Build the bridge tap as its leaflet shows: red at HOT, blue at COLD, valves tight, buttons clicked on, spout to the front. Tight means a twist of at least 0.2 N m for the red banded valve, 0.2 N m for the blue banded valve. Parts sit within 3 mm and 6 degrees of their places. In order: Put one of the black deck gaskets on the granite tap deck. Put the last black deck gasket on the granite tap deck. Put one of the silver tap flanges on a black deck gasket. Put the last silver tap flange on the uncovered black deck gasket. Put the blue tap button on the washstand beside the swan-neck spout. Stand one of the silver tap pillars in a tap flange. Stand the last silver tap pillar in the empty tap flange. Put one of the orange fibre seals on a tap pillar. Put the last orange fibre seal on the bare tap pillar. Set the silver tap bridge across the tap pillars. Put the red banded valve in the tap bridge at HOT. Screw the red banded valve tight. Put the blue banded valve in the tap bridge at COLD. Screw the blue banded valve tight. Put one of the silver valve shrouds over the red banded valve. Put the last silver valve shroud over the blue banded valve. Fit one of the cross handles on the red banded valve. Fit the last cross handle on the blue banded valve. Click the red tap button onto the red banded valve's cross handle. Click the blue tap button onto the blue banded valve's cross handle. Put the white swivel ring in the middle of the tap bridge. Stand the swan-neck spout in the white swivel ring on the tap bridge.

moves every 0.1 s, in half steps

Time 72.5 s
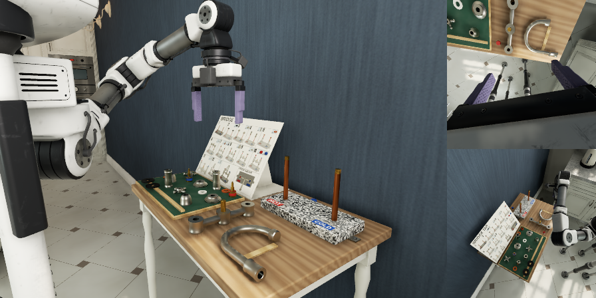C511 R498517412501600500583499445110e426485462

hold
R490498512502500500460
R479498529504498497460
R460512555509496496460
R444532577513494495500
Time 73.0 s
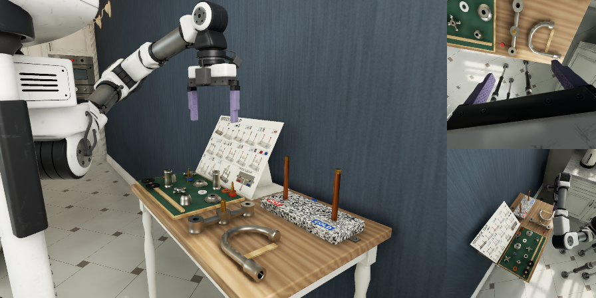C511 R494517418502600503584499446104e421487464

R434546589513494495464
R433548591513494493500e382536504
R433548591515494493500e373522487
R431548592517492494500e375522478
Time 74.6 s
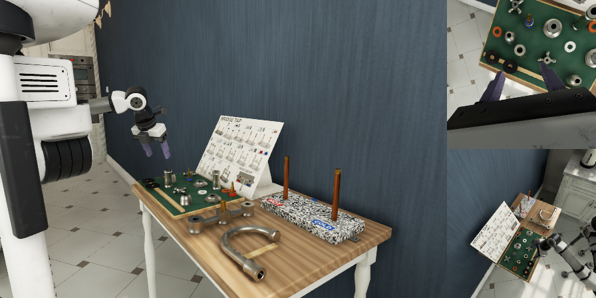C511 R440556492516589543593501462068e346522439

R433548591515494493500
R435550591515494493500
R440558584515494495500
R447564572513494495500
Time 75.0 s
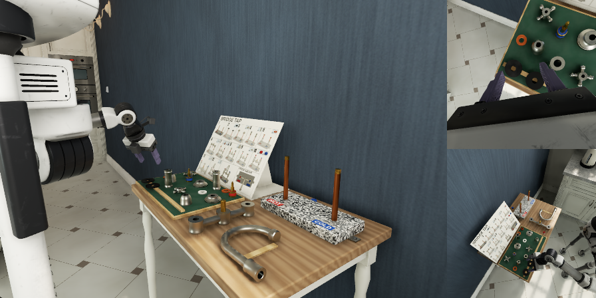C511 R427567510518583552594501466068e341532432

R465560548509496496500e494554481
R481548526
R496528511
R499512504500498500500
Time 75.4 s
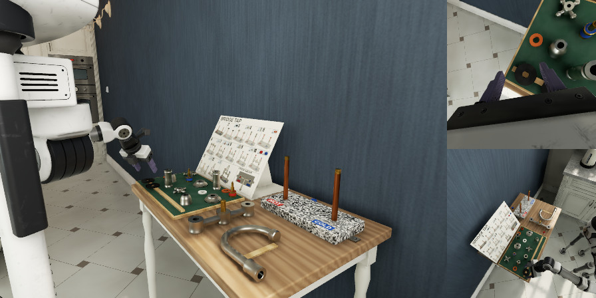C511 R422576517519581556595500467068e340540429

hold
hold
hold
R502510500
R504520501
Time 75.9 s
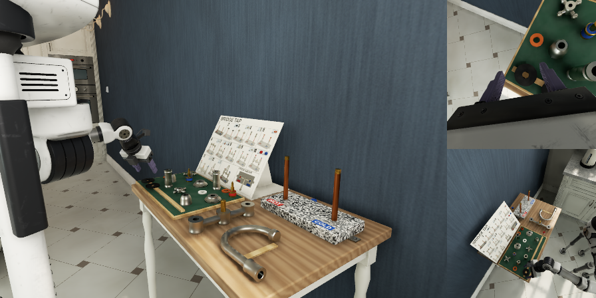C511 R422577517519581556595500468068e340541429

R507534503
R507542503
R504538501
R502526500
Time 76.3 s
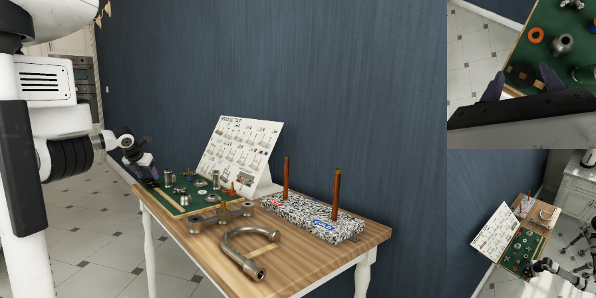C511 R424585517519581556595500468068e341544429

R500512500
hold
hold
R500500500500500500497
hold
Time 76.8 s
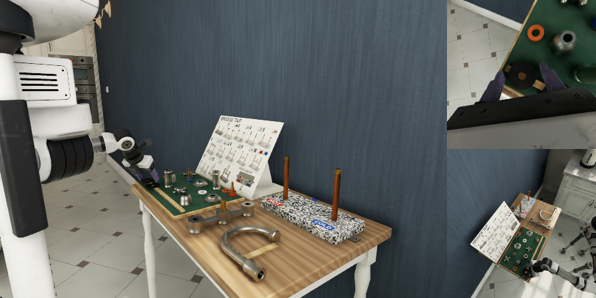C511 R424586517519581556595500468068e341545429

hold
hold
R500500500500500500497
hold
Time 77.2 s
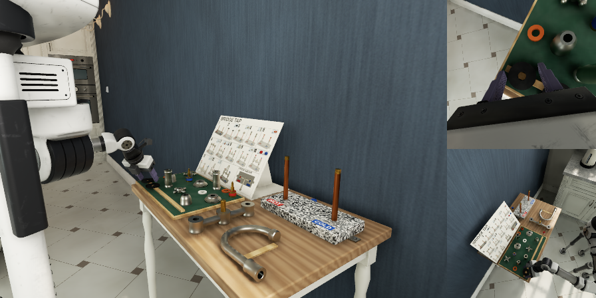C511 R424586517519581556595500468062e341545429

R500500500500500500497
hold
R500500500500500500497
hold
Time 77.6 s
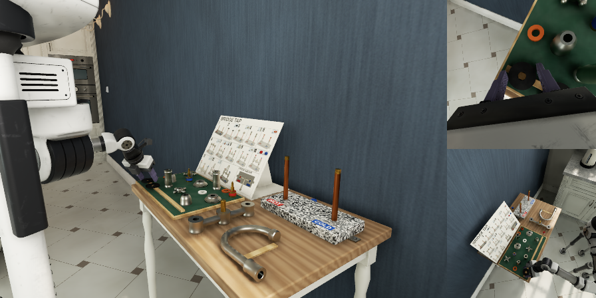C511 R424586517519581556595500468056e341545429

R500500500500500500497
hold
R500500500500500500497
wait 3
R500482500
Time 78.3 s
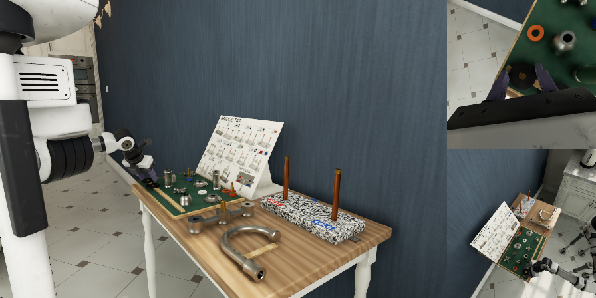C511 R424586517519581556595500468052e341545429

R502460500
R507428496500500500497e500466512
R521408492
R545410481
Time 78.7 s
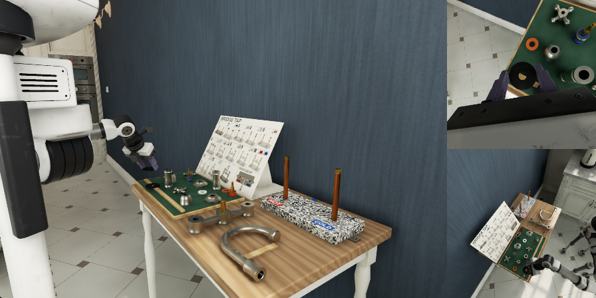C511 R426571516519581556595500468052e341539431

R569426470
R590450461
R599466457e550474563
R603476455
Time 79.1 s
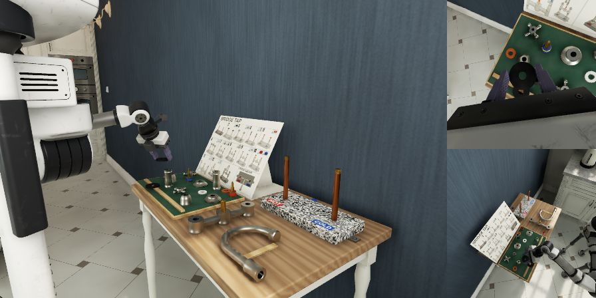C511 R444561508519581555595500468051e348530442

R603478455
R605478454
R605478456e581472567
R605478454e587476564
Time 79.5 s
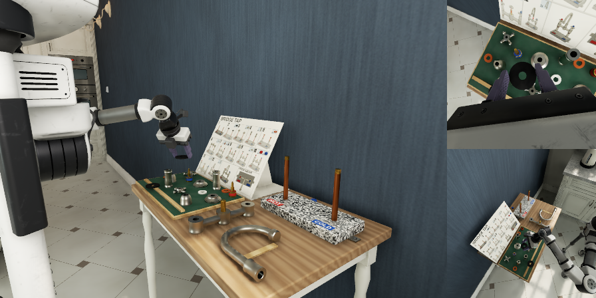C511 R465557498519581555595500468051e363524455

R603478455e592476559
R603476455e599470553
R603478456e608470547
R605478454e610470541
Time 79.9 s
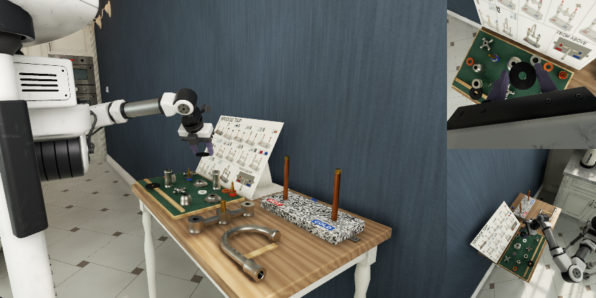C511 R486553489519581555595500468051e383519466

R605476454e611470533
R605476454502502500500e615476525
R603476455
R603478455
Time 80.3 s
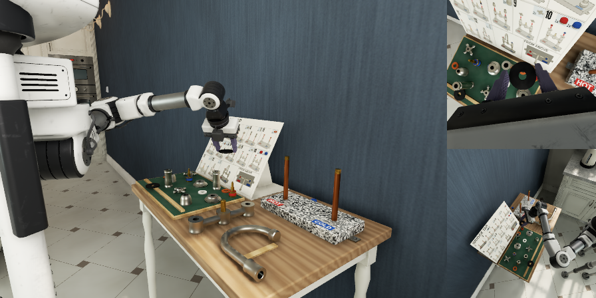C511 R507548479519581556595500468051e406513472

R603478455
R605478454e610452488
R605478454e608448478
R603476455e607462474
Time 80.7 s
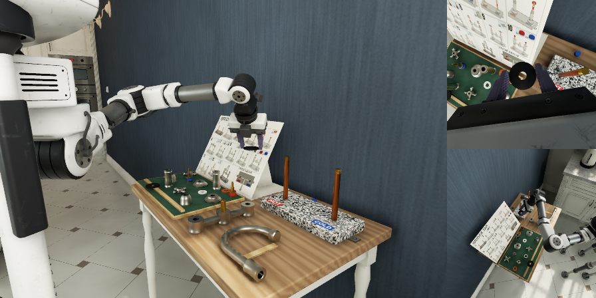C511 R528544470519581556595500468051e429504469

R603478453500500498500e607484472
R601480455
R596486458
R573496467
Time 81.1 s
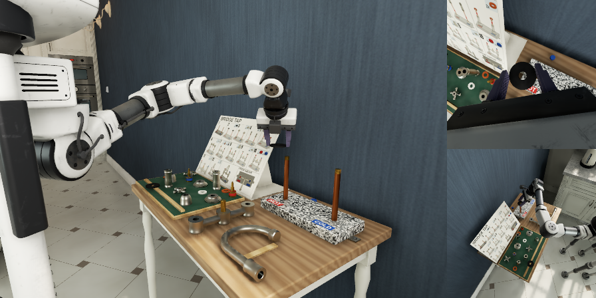C511 R547540460519581556595500468051e450501463

R549508478
R523508491
hold
hold
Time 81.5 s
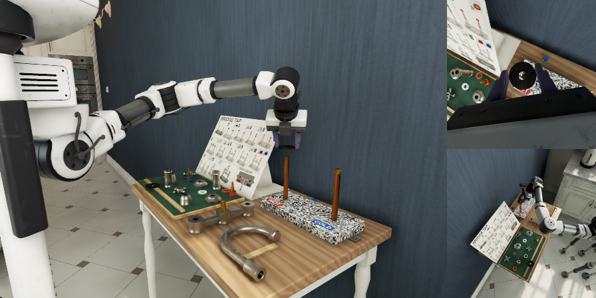C511 R552541458519581556595500468051e457502460

hold
hold
R502514500
R502528498498500500500
R502536498
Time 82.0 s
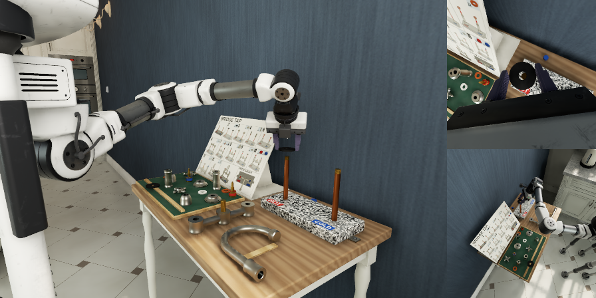C511 R552544458519581555595500468051e457503460

R502532500
R502528500
R500530500
R500546500
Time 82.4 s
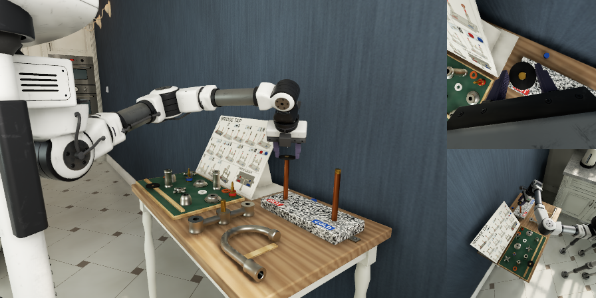C511 R552550458519581555595500468051e457506461

R500562500e504536507
R500572500
R500576500
R500576502
